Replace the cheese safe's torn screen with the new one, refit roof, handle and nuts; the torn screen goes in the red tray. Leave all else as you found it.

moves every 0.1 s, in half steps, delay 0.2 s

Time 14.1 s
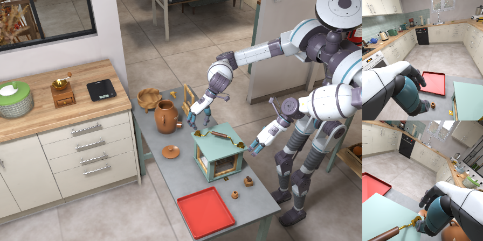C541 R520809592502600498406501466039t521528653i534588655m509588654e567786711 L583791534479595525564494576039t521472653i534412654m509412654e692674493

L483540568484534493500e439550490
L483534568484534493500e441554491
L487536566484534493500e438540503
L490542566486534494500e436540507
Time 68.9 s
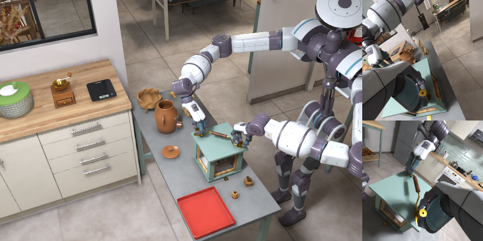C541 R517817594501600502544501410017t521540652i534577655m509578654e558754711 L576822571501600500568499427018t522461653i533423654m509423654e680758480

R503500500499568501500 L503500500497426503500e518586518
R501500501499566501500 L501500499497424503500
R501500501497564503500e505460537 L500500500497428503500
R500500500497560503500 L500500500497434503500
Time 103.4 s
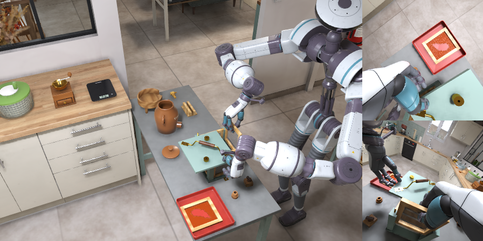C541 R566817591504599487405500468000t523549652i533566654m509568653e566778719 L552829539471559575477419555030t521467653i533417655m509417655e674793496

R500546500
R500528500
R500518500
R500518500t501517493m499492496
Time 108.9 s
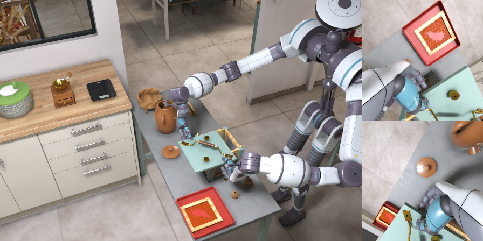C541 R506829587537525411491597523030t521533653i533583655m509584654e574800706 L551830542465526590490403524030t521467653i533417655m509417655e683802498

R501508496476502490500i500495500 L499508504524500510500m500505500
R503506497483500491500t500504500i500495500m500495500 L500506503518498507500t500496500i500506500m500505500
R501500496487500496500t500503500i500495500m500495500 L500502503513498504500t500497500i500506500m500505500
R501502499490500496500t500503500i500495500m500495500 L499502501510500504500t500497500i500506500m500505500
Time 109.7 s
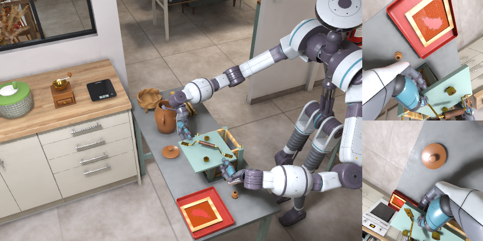C541 R506830586538500408500600500011t522541653i533572655m509573654e579807704 L551831543463501593500400501011t522460653i534428655m509427655e686809503

R500476500t500502499i500496498m500498499 L501476501t500499500i500502500m500502499
R503470500t500506498i499494498m500497498 L501472501t500497499i499504499m499504498
R501470501t500509497i499493498m499496497 L501472501t500494498i499506498m499507497
R500474500m499496498 L500472500t501492497m499507497
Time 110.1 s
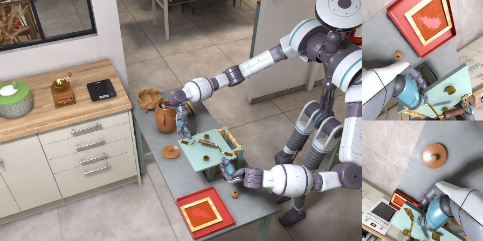C541 R506827586538500407500600500009t522542653i534572655m509572655e579807705 L550827543463501593500400500009t522457653i534427655m509427655e686809502

R500478500t501507498 L500476500
R501488501 L501486499
R501496501 Lt501493498
hold
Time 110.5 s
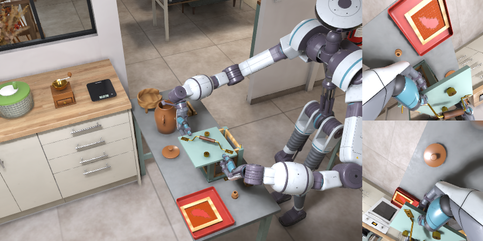C541 R506821586538500407500600500008t521543652i534571655m509572654e578805706 L550822543463501593499400501008t521457653i534429654m509428655e685807501

hold
R494500514 L496500513503500500500
R489500528500500497500 L490500527
R487502538501500496500 L487502538501500499500
R490500541 L491498540501500499500
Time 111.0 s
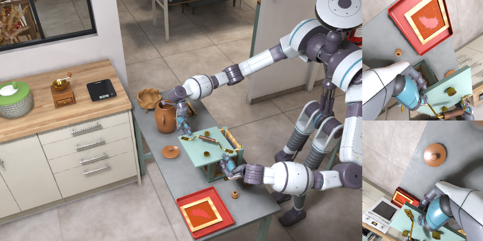C541 R505822588538500407501600500008t521543652i534571655m509572654e578805707 L550822545463500593499400499008t521457653i534429654m509428655e684808502

R510498538501500499500 L510500535503502497500
R532498530 L532500527
R547496524 L547498521500500500500
R551496523e525514551 L552498519
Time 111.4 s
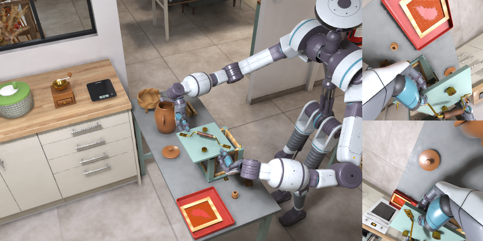C541 R505822595538500407503600501008t521543652i534571655m509572654e579805711 L549822552464499593498400498008t521457653i534429654m509428655e683809504

R551498520 L552500519
R548502520 L548500520
R545502520 L545500517
R541500519 L541500516
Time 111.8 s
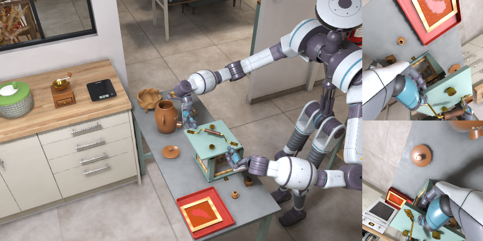C541 R516821600537501407502600502008t521543652i534571655m509572654e586809724 L561822557463499593498400499008t521457653i534429654m509428655e696810501

R527502513 L530502510
R514506506 L516506504
hold
hold
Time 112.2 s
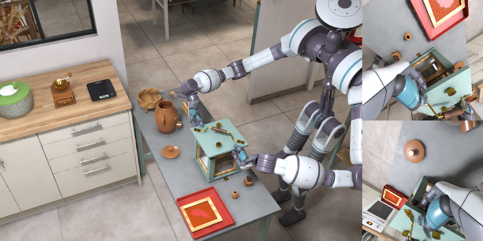C541 R524822603537501407502600502008t521543652i534571655m509572654e589811729 L568822560463499593498400499008t521457653i534429654m509428655e702810500

hold
hold
hold
R500500503 L501500501
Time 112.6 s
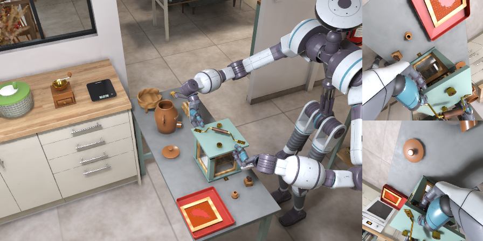C541 R524823603538500407503600501008t521543652i534571655m509572654e589811729 L568823560464499593498400498008t521457653i534429654m509428655e702810500

R497504503 L500504503
R497506503t502507498i499494498 L499506501
R499506501 L500508500
R501508501 L501508499
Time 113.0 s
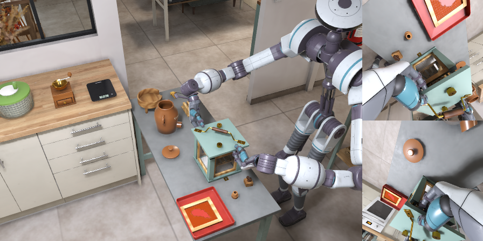C541 R524823604538500407503600501008t521543652i534571655m509572654e589811729 L568824561464499593498400498008t521457653i534429654m509428655e702811501

R501508501 L503506500
hold
L500500500
hold
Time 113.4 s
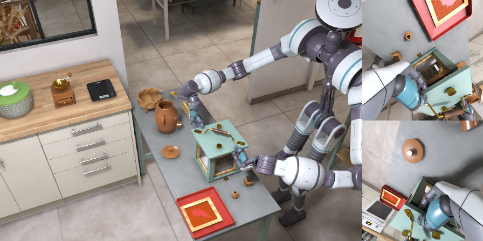C541 R524825604538500407503600501008t521543652i534571655m509572654e590812729 L568826561464499593498400498008t521457653i534429654m509428655e702811501

hold
hold
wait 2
R500508500 L501508499
R500518500 L501516499
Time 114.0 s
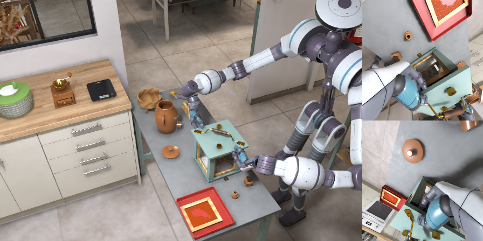C541 R524825604538500407503600501008t522543652i534571655m509572654e590812729 L568826561464499593498400498008t521457653i534429654m509428655e702811501

R500522500 L503520500
R500516500t502505499i499495499m500497499 L501518499t501494499i499503500m500505498
R501510501t501502500i500498500m500499500 L501512499t500498500i500501500m500502500
Rt500499500i500501500m500501500 L501506499t500501500i500500499m500499500
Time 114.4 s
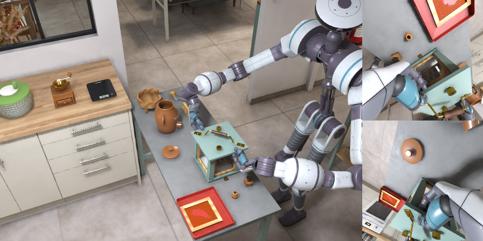C541 R524829604538500407503600501008t522543652i534571655m509572654e590813728 L568829561464499593498400498008t521457653i534429654m509428655e702812502

R500500500 Li500499500
R500500500i500501499m500501499 L500500500m500499499
R500502500t500498500 L501502501t500501500i500499500
R500502500t500496500i500502500m500503500 L501502501t500504500i500498499m500498499
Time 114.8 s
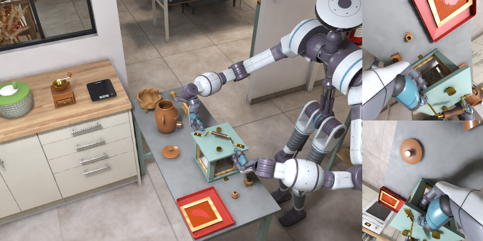C541 R524830604538500407503600501011t522542653i534573655m509574655e591813728 L568831560464499593498400498011t521458653i534426655m509426655e703813502

Rt500493500i500508500m500508500 Lt500507500i500492499m500492499
Rt500492500i499511500m500509500 Lt500509500i500491500m500490500
Ri499508500m500506500 Lt500506500m500493500
Rt500498500
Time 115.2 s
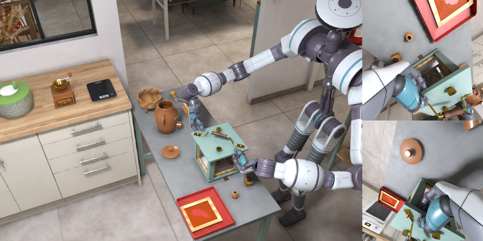C541 R524830604538500407503600501021t522537653i534578655m509579654e591813728 L568831560464499593498400498021t521463653i534422654m509421654e703813502

L499498499499498499500
R499496501507500504500t500500501 L500496497492498497500
R499494504516500507500 L501494499484500496500
R497490506523500511500 L501492499477502491500
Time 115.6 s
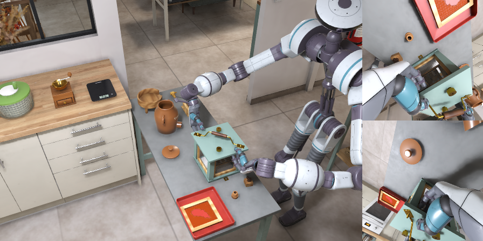C541 R524831604538501407502600502030t522533653i533583655m509583654e591814728 L568831560463500593497400499030t521467653i534417654m509416654e703813502

R497494506527498513500 L501492496472500489500
R494490506528498514500 L500488494468500490500
R497490506530500516500 L501488496468500490500
R499490504531500514500 L500490497469500489500
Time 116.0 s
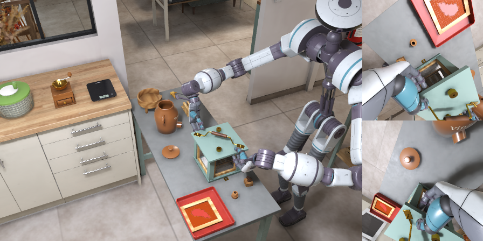C541 R523830605537523410492597522030t521533654i533583655m509583654e585806729 L569830559464523590490403521030t521467653i534417654m509416654e699806497

R499488504530500513500 L500490497468500487500
R497488503530500513500 L500488497468500487500
R497492503528500511500 L500490497470500487500
R499492501524498510500 L500492500477502491500
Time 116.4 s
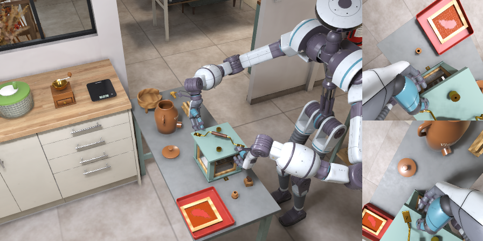C541 R522828607533546418483589543030t521533654i533583655m509583654e580800728 L569829558467547582482412544030t521467653i534417654m509416654e691800494

R500492503518498507500 L500492500483502494500
R497482503510492507500 L501484496487508499500
R497474503506484511500 L501472493487516504500e486474489
R496462507504476516500e483468506 L500462492486524508500
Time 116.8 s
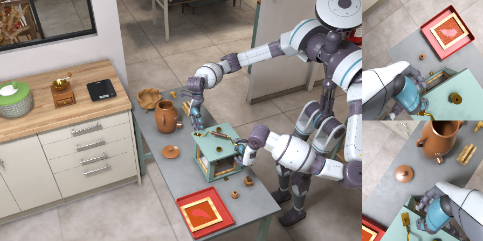C541 R522827608532559426476581554030t521533654i533583655m509583654e576795725 L569827557471559575480420556030t521467653i534417654m509416654e685796494

R497458508504472518500 L500456492484528510500
R500462506504470518500 L494460494483530508500
R506470503504468518500t500499500i500501500m500501500 L492470497483532508500t500503500i500497500m500498500
R511480500506468520500t500496500i500504500m500504500 L484482501484532510500t500504500i500496500m500496500
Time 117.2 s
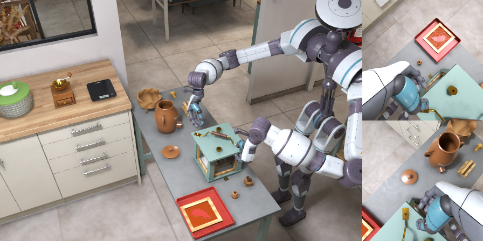C541 R522819609538566435455574550030t521533654i533583655m509583654e573789726 L570819555482567572497426568030t521467653i534417654m509416654e682790491

R517488497506470520500 L480488503483530511500m500497500
R520490494504470518500 L479492504482530510500
R523492494504470518500 L477492506482530510500
R523494494506470520500 L477494506483530511500
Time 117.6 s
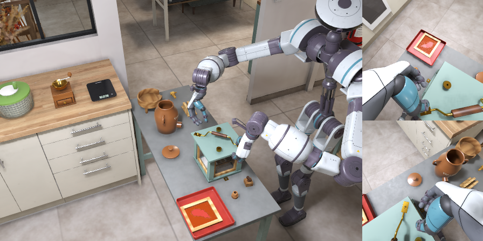C541 R525816610541574446437566541037t521530654i533587655m509587654e572786727 L567817555492574567517435574037t521470653i534414654m509413654e678788491

R521496496506470520500 L477494506483530511500
R521494496504470518500 L477494506483530511500
R523494494506468517500 L477494506483530511500
R524496496506468517500e497484508 L479496507484530510500
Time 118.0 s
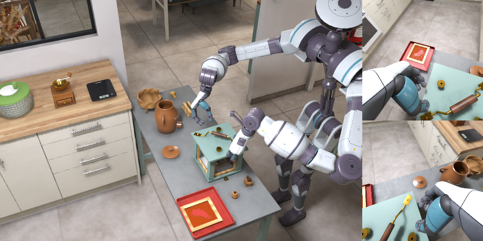C541 R530815609540583460418552524038t521529654i534587655m509587654e571784729 L561815556502583556542449575037t521471653i534413654m509413654e671785492

R523494494504470518500 L479496507484530510500
R524494496504470518500 L479494507483530511500
R524496496506470520500 L482496507482530510500
R524494496504470518500 L480494506483530511500e487484499
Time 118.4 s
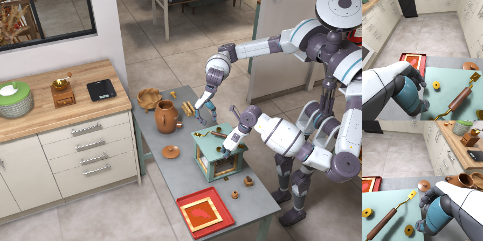C541 R535814608536589473408539505038t521529654i533587655m509587654e571781731 L557815557507589544563462568037t521471653i534413654m509413654e667782493

R525494494504470518500 L477494506483530511500e489482497
R525496494504470518500 L480496506483530511500
R525496494504468518500 L482496507483530511500
R524496496504468518500 L482496507483530511500
